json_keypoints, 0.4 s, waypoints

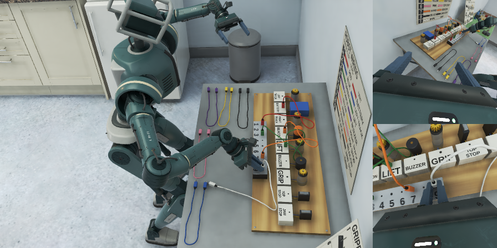R 495 -298 61, 67 -1 -74, -2 -100 0, 12. L 391 377 224, 53 -76 -39, -82 -57 1, 110. Base. Camera 473 -1379 1293, -16 72 -67, 99 12 -11
{"right": {"points": [414.9, -296.2, 149.6, 495.7, -281.5, 60.7, 495.1, -313.5, 60.7]}, "left": {"points": [328.3, 467.3, 271.0, 338.0, 339.4, 224.4, 444.6, 413.9, 223.7]}, "base": [0.0, 0.0, 0.000]}

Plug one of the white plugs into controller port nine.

{"right": {"points": [415.1, -296.2, 150.9, 495.8, -276.0, 61.8, 495.1, -319.0, 61.7]}, "left": {"points": [327.9, 467.5, 271.4, 337.6, 339.6, 224.8, 444.2, 414.0, 224.2]}, "base": [-0.1, 0.0, 0.000]}
